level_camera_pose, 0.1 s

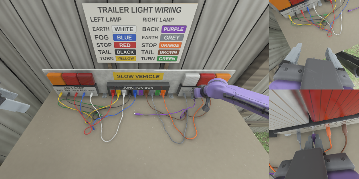R 372 563 476, 0 86 50, 100 1 -1, 11. L -403 322 248, 21 92 32, 83 0 -55, 80. Base. Head 0 46. Camera 625, 0 72 69, 100 0 0
R593641369500586550600501499011 L399581312521592532583500445080 B500500500 E500500

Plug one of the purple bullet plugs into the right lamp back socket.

R593641373500586552600501499000
